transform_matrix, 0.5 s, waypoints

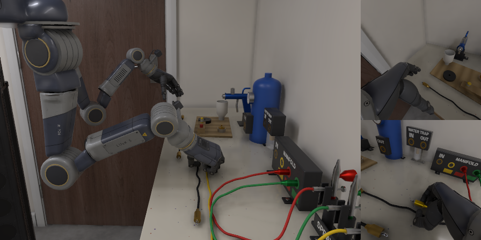R 455 -285 799, 18 40 -90, 90 -44 -1, 13, tips 18 25 105, 18 61 108, 6 43 74, -10 40 66, -21 39 59. L 549 200 918, 22 -42 -88, -88 -47 0, 96, tips 15 12 123, 21 -106 124, 4 -106 125, -13 -107 122, -28 -104 102. Base. Camera 79 -946 1179, 39 87 -29, 91 -40 0
right matrix: 0.399 0.898 0.184 0.455 0.805 -0.440 0.397 -0.285 0.438 -0.010 -0.899 0.799; gripper: 0.013; thumb: 0.018 0.025 0.105; index: 0.018 0.061 0.108; middle: 0.006 0.043 0.074; ring: -0.010 0.040 0.066; little: -0.021 0.039 0.059
left matrix: 0.413 -0.883 0.221 0.549 -0.777 -0.468 -0.421 0.200 0.476 0.002 -0.880 0.918; gripper: 0.096; thumb: 0.015 0.012 0.123; index: 0.021 -0.106 0.124; middle: 0.004 -0.106 0.125; ring: -0.013 -0.107 0.122; little: -0.028 -0.104 0.102
base: 0.000 0.000 0.000

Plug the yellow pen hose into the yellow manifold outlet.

right matrix: 0.400 0.898 0.186 0.456 0.805 -0.441 0.398 -0.284 0.439 -0.010 -0.899 0.794; gripper: 0.009; thumb: 0.017 0.024 0.107; index: 0.019 0.052 0.108; middle: 0.006 0.044 0.074
left matrix: 0.413 -0.884 0.220 0.550 -0.777 -0.468 -0.421 0.200 0.475 0.003 -0.880 0.918
